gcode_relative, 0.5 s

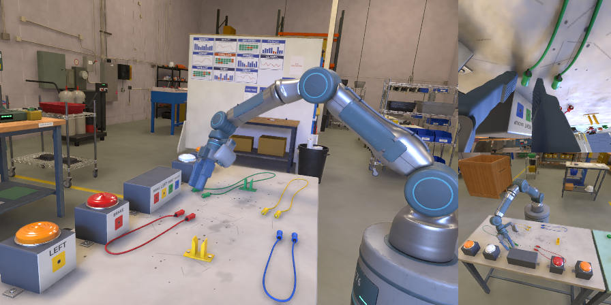R 674 -243 26, 27 42 -87, -64 75 17, 32. Base. Camera 546 781 384, 3 -98 -22, -100 -5 7

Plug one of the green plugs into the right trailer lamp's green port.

G91 G1 X0.8 Y-0.3 Z-5.8 A3.1 B2.5 C0.1 S15.1
